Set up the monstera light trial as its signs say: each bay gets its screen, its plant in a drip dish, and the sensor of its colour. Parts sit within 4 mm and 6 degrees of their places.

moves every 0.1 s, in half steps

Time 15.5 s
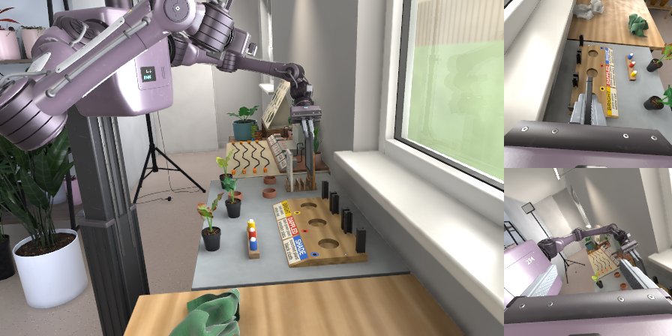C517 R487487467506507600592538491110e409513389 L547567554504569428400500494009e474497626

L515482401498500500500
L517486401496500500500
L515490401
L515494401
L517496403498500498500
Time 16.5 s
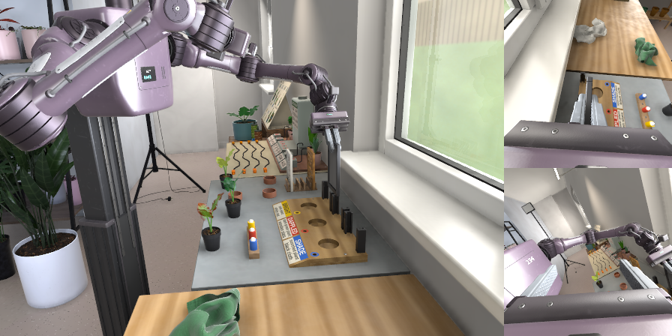C517 R487487466507507600592538491110e409513389 L558565496504566425400500495009e496506595

L517506403
L517508403498500498500
L516510409498500498500
L514512417
L510514441
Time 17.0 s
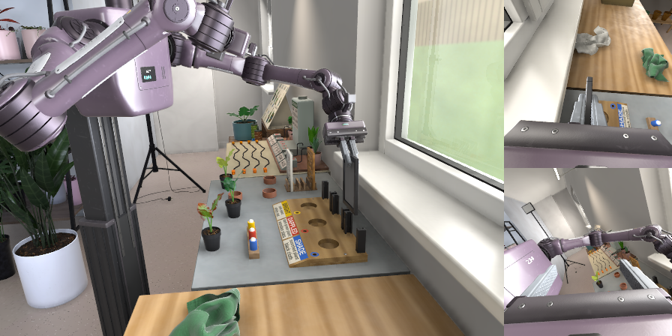C517 R487487466507507600592538491110e409513389 L564568470504565424400500494009e502507570

L504518466
R496498506 L501510488
L498502500498500500500
hold
hold
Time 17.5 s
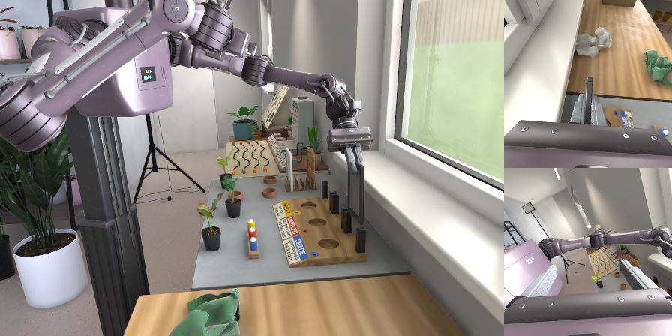C517 R487487466507507600592538491110e409513389 L565571465504565424400500494009e502507563

hold
hold
L496498506
L495498508
hold
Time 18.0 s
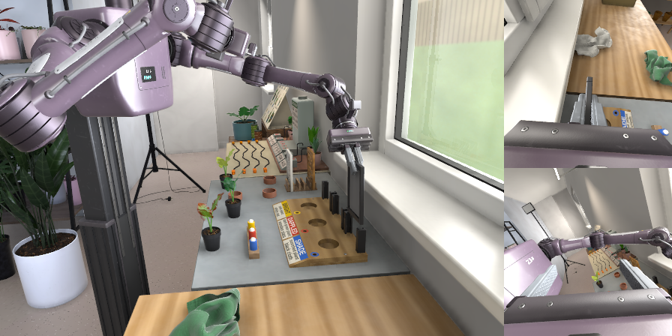C517 R487487466507507600592538491110e409513389 L565571465505565424400500494009e501507563

hold
hold
hold
L496504504
L496510504
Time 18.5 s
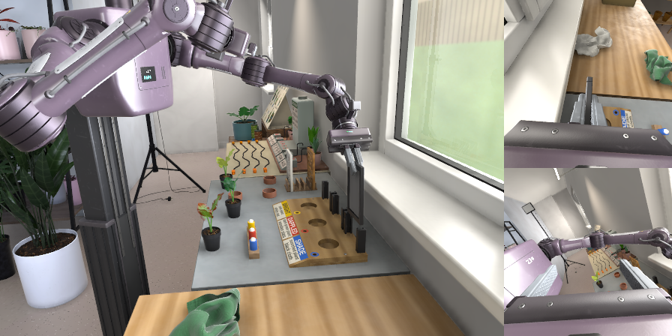C517 R487487466507507600592538491110e409513389 L565572465504565424400500494009e501507563

L496510506502500500500
L496506506504498500500
L496506500506500500500
L496512496508500501500
L496524494508500501500
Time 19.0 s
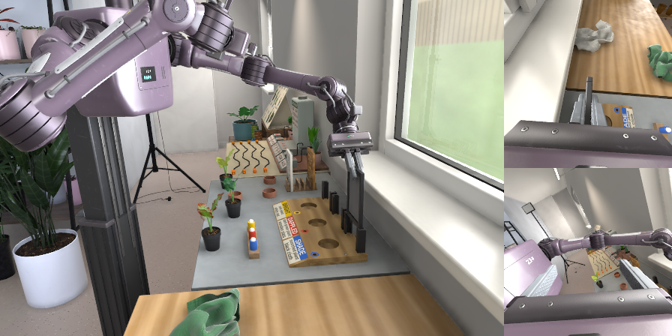C517 R487487466507507600592538491110e409513389 L565575465504568427400500494009e501507559

L496540496
L496552500
L496556504
L496544504
L494530504
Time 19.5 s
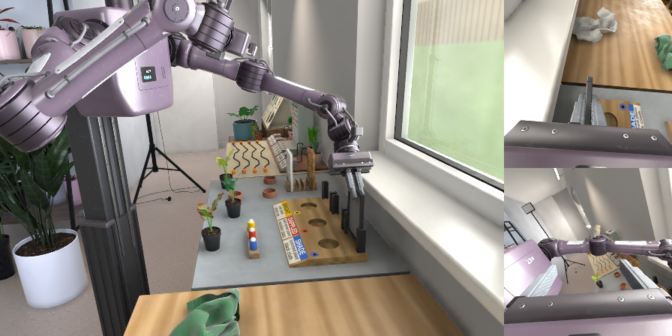C517 R487487466507507600592538491110e409513389 L565589464504569428400500494009e498510547

L494512504
L494500504
hold
hold
L494498504500500500518
hold
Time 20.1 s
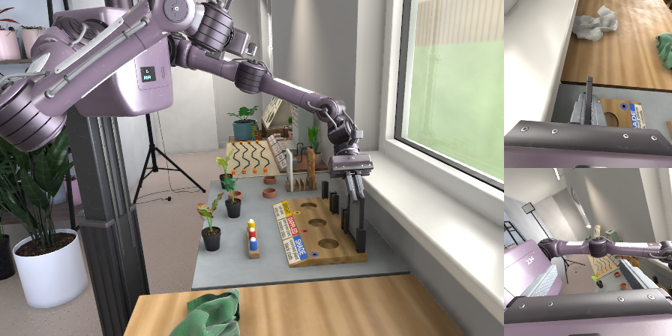C517 R487487466507507600592538491110e409513389 L565590464504569428400500494009e497511544

hold
hold
hold
L492496505
L491492507
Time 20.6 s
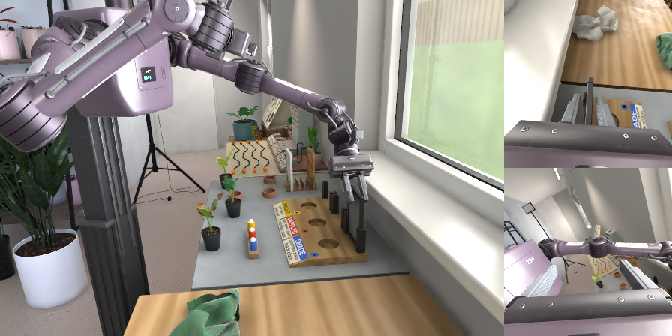C517 R487487466507507600592538491110e409513389 L565590463504569428400500494027e497511544

L491476517
L490458529
L490446555
L489444577500500500500
L490452592
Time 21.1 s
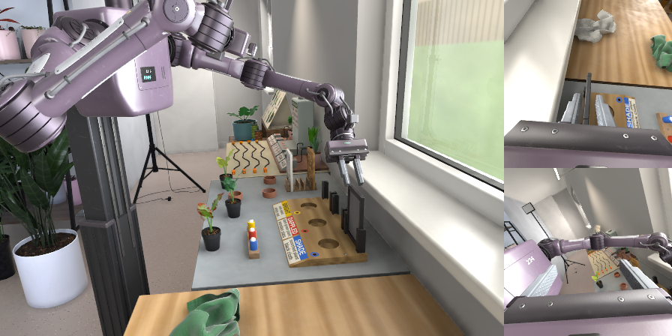C517 R487487466507507600592538491110e409513389 L564580474505570428400500494027e501510567

L487464595
L485476597
L487484599
L487492601
L489496601
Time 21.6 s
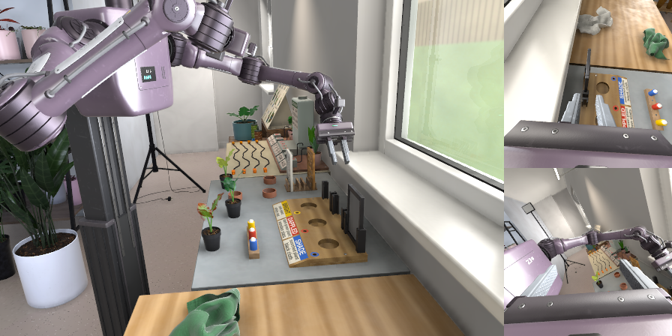C517 R487487466507507600592538491110e409513389 L561574501505570428400500494027e496507593

L489500603502500500500
L489502603
L487506601
L487510601
L489510601
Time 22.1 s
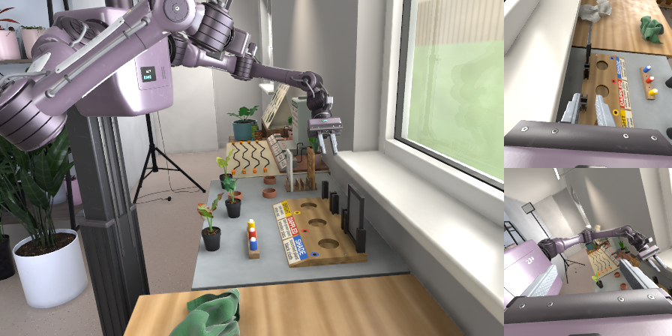C517 R487487467507507600592538491110e409513389 L559575530505570429400500494027e488504609

L489510599502500500500
L489512599
L489514599
L487514599502500500500
L487514599
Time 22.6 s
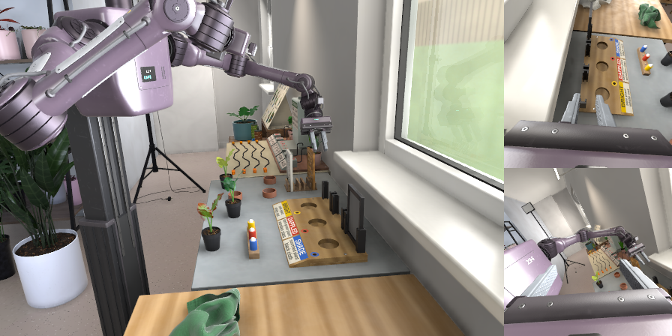C517 R487487467507507600592538491110e409513389 L556579558505571430400500493027e482501618

L489514599
L487514599
L489514595502500500500
L488514587e515490491
L491508568e515486489
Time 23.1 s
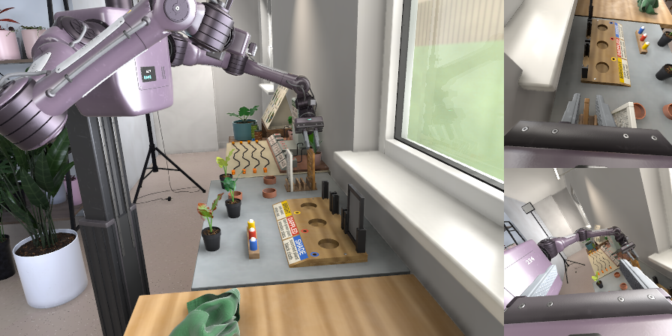C517 R487487467507507600592538491110e409513389 L554584585505572430400500493027e481498619

L493504550e513492489
L494502524e511496491
hold
hold
hold
